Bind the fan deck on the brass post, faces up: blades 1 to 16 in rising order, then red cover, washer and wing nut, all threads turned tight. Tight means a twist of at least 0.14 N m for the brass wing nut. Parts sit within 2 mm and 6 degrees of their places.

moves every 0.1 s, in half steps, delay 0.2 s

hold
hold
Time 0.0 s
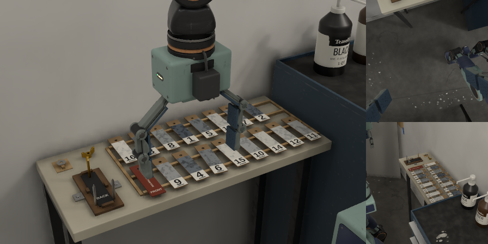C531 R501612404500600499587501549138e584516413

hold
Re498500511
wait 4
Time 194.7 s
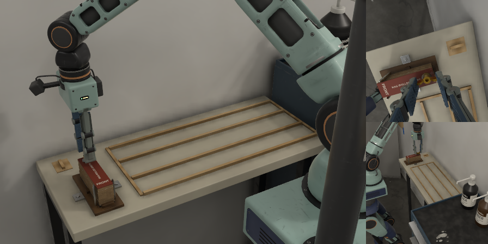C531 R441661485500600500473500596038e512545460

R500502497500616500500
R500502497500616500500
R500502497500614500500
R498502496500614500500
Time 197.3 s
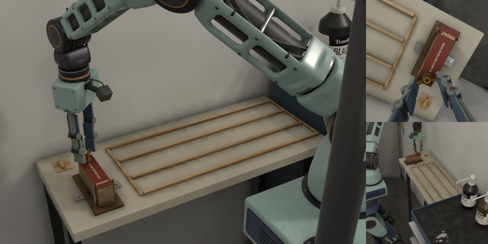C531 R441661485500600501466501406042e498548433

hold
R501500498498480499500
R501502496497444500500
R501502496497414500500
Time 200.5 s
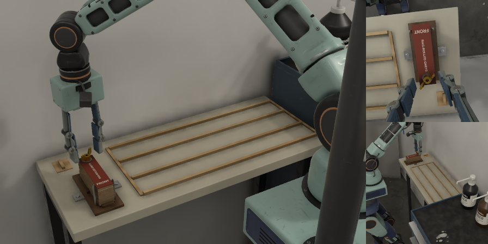C531 R441661484500600500436500423048e520552478

R500500500500462500500
R498500499500490500500
R500500500
hold
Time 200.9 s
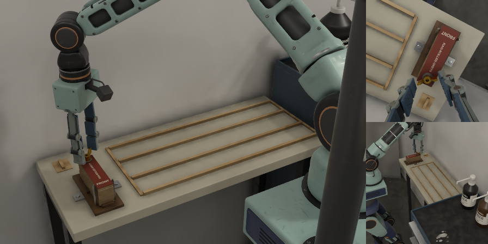C531 R441661484500600500467500406048e521554480

R500500500500502500480
hold
R500500500500500500500
hold
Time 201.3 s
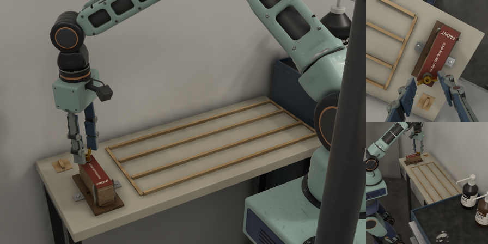C531 R441661484500600500467500406039e521554480

hold
R500500500
R500500500500516500500
R500502500500548500500
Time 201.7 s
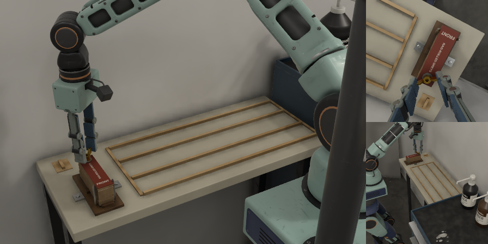C531 R441661484500600500465500406038e521554480

R500502500500580500500
R500502500500602500500
R498502499502614501500
R498502499502616501500
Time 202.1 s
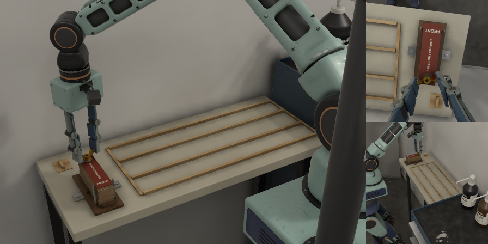C531 R441661485500600500423500437038e519552477

R500502497502616501500
R500502497502618501500
R500502497502618501500
R500502497500618500500
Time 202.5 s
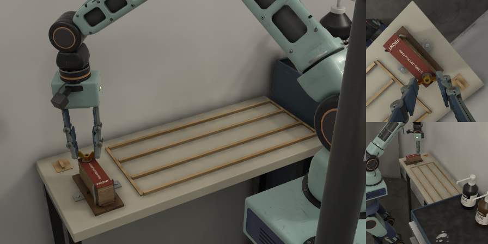C531 R441661485500600500402500520038e516548470

R500502497500618500500
R500502497502618501500
R500502497502618501500
R500502497502616501500
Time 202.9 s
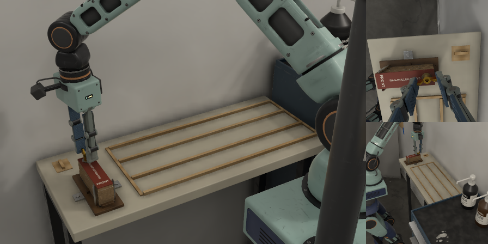C531 R441661485500600500453500589038e513545463

R500502497500618500500
R500502497500616500500
R500502497500616500500
R498502496500616500500
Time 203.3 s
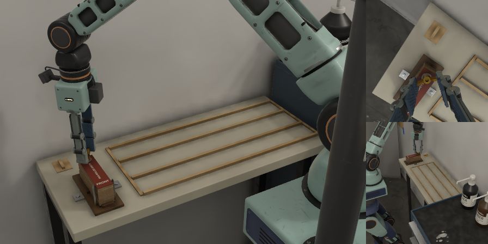C531 R441661485500600500539500592038e510544456

R498502496501618498500
R498502496501618498500
R500502497500610500500
R501502496502598501500
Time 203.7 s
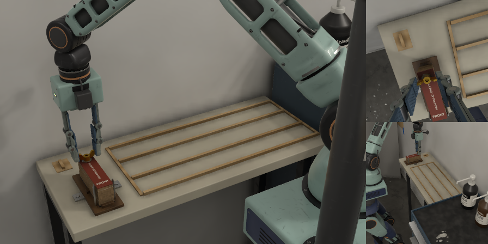C531 R441661485500600500596499528038e506544449

R501502496500572500500
R500502497500534500500
hold
hold
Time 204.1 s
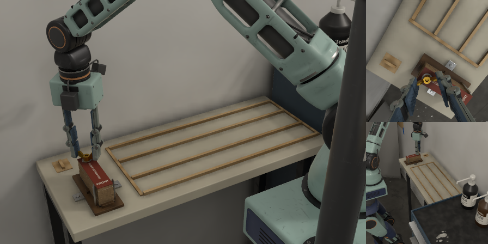C531 R441661485500600500597500475038e504544445

R501504496500522500500
R501504496500544500500
R501504496500550500500
R500504494500552500500
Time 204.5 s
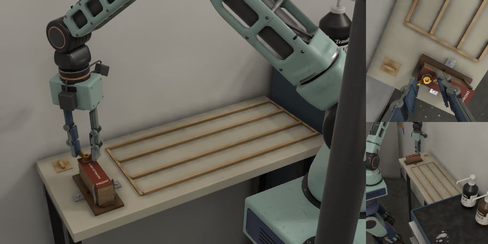C531 R441661485500600500591500459038e504544444

R500504494500552500500
R500504494500552500500
R501504496500552500500
R501504496500548500500
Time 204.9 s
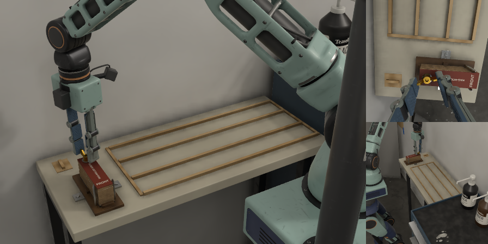C531 R441661485500600501568500427038e502545441

R501504496500530500500
R501504496498512499500
hold
hold
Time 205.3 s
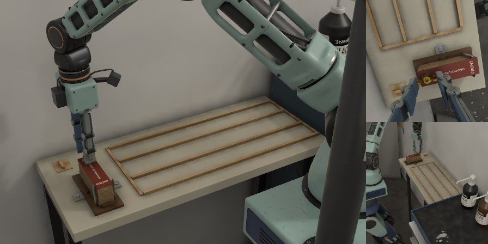C531 R441661485500600501550501413038e501546439

R500500500500500500500
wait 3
R500500500500500500522
hold
hold
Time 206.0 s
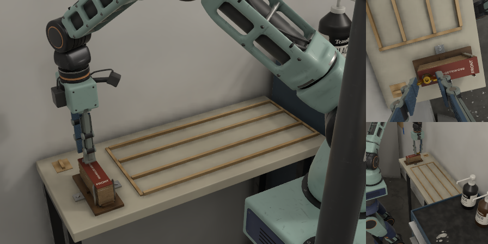C531 R441661485500600501550501413038e501546439

hold
hold
hold
hold
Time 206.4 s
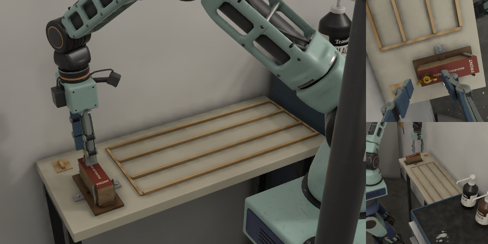C531 R441661485500600501550501413060e501546439

R500490497
R501474496497500500500
R502452494
R504436495500500500500
R510428479
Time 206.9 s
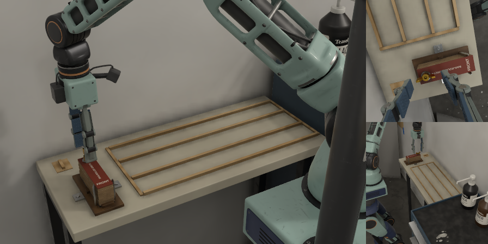C531 R441656484500600500550500413060e503543439

R521430463
R529444448
R531464442
R526480451
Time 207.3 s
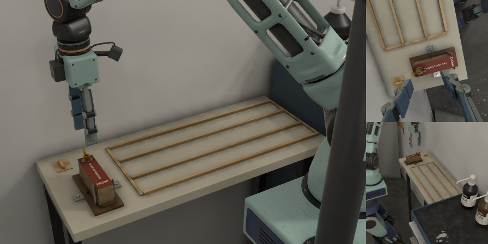C531 R446640475499600500550501413060e512534433

R519486466
R510492482
hold
hold
